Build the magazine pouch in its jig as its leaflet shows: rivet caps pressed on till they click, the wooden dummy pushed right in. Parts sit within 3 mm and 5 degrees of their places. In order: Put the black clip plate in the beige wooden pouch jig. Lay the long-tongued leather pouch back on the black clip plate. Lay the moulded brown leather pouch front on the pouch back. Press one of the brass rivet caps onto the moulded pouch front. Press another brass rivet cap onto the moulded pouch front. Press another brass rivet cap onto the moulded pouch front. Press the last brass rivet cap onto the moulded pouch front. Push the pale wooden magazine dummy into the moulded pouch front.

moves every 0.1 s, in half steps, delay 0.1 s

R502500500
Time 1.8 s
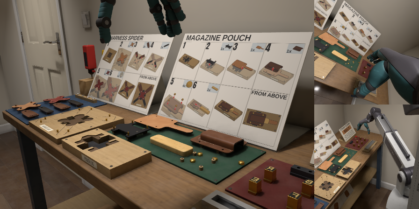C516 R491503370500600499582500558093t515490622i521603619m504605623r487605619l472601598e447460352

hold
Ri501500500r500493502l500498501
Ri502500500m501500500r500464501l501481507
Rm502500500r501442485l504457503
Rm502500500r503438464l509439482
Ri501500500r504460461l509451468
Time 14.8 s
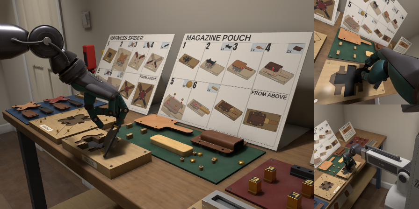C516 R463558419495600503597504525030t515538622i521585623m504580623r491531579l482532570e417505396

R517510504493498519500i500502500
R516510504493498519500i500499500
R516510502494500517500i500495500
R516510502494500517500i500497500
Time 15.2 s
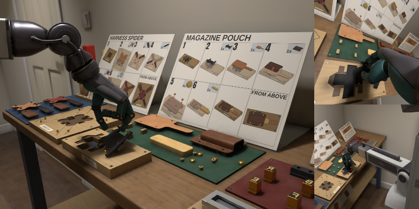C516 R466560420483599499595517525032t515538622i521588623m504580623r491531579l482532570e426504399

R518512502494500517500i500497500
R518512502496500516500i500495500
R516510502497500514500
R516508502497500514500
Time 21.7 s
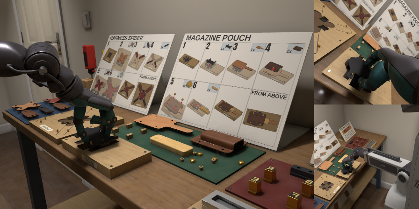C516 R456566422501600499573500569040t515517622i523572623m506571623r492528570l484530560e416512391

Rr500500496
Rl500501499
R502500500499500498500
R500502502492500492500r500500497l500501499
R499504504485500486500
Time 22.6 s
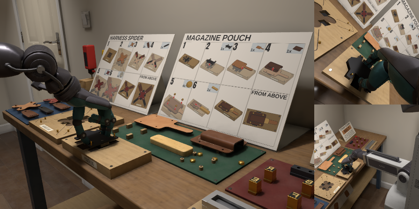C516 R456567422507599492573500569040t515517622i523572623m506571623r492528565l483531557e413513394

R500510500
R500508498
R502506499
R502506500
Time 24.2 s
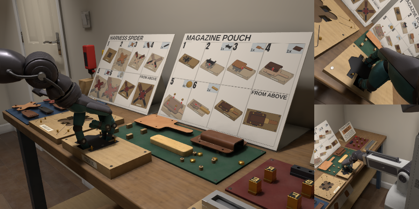C516 R456571422507599492572500569043t515515622i524573623m506573623r493529565l483531557e413516394

Rt500495500i500508500m500509500r499501506l499500505
Rt500498500i500506500l499501510
R502492500t500501500i500503500l499501506
R504472501t500498500i500505500m500505500r500501503
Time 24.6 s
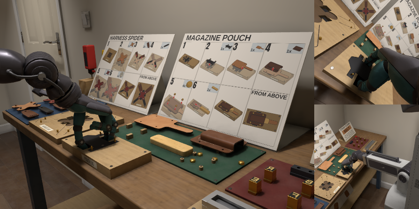C516 R456571422507599492572500569057t515510622i524581623m506582623r492529570l482531562e413516394

R512454509t500494500i500508500m500508500r500501503l500501502
R529448526502500500500t500490500i500510499m500510500l500501503
R548458545503500503500t500489500i500511498m500511500r499501503
R567478560505500503500t500489500i500510498m500511500r499501503
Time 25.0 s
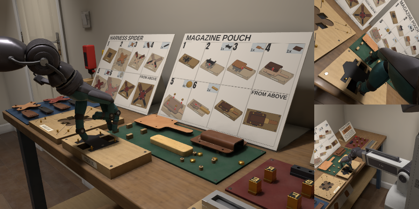C516 R458564424507599492573500569067t515507622i524588623m506588623r492530573l482532566e416509396

R577494571505500503500i500507498l500500502
R580500574505500503500i500504499r500500502
R582500576505500503500
R582500576505500503500l501500501
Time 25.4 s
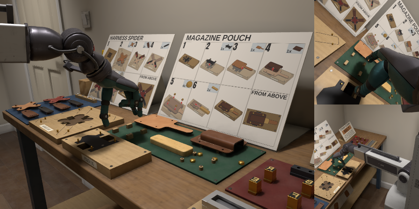C516 R474560439504600495573500569091t515494622i524599621m506600623r491531577l481532568e432507408

R579502571505500503500l501500502
R572504566505500503500
R559512554506500501500
R538526536
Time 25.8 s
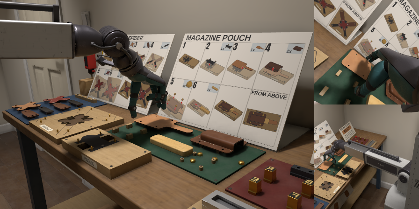C516 R490560454501600498572501569091t515494622i524600620m506600623r491531578l482532570e451508421

R518532517
R507520506502500500500
hold
hold
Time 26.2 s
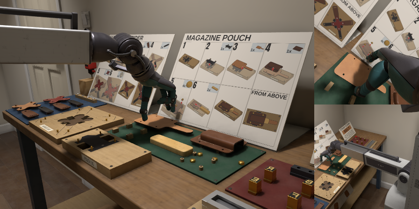C516 R495565459500600500572500569091t515494622i524600620m506600623r491531578l482532570e457513425

hold
hold
R500512500
R498524500500502500500
R500526498
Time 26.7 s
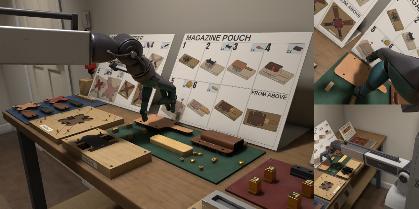C516 R495565459500600500572500569091t515494622i524600620m506600623r491531578l482532570e457513425

R500522498
R500518500
R500514500
hold
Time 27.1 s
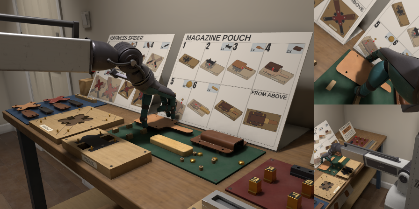C516 R495570459500600500573500568091t515494622i524600620m506600623r491531578l482532570e456518425

R502502499
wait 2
R500500500t500502500i500498501m500499500
Rt500505500i500496501m500496500
Ri500496501
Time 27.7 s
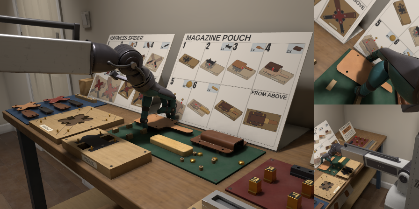C516 R495571459500600500573500568090t515495622i524599621m506600623r491531578l482532570e456518425

Rt500505500i500496501m500496500
Rt500505500i500498501m500496500
Rt500503500i500502500m500496500
Rt500499500i500503499m500501500
Rt500506501i500498501m500498500r500500499
Rt500512500i500494501m500494500r500499496l501500497
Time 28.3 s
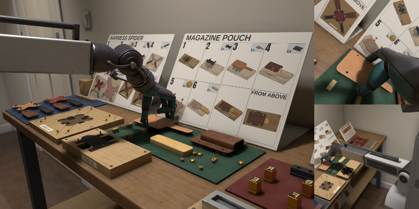C516 R495571459500600500573500568083t515499622i524598621m506596623r491531578l482532570e456518425

Rt501517500i500492502m500491500l502499496
Rr500499496
R502494500m500491500r500499496l501499496
R502488500i499493501r500499496l501499496
R500482500t500515500r500499496
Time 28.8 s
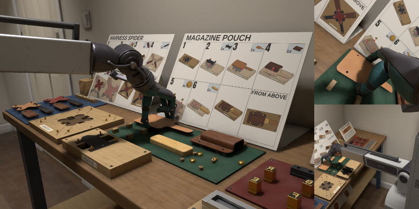C516 R495571459500600500573500568079t515502622i524595622m506596623r491530574l483531565e456518425

R500478500r500499496l501500496
R500484500
Rr500499496l501500497
Rr500499496l500500497
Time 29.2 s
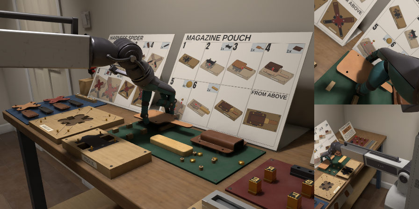C516 R495567459500600500573500568079t515502622i524595621m506595623r492529570l484531560e456515425

hold
R500496498r500500496
R499478498
R494460492
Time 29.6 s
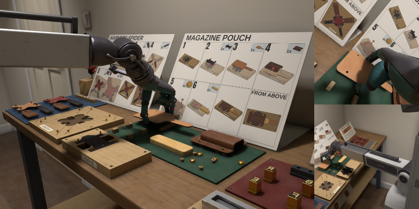C516 R495566459500600500573500568079t515502622i524595621m506595623r492528566l483530557e456515425

R474462471
R454474447r500501497
R437488430
R428496424
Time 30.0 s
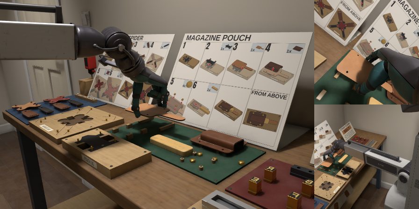C516 R490560453500600500573500568079t515502622i524595621m506595623r492528565l483531557e450509419

R427500420
R427500420
R427500420
R429502422500502502500
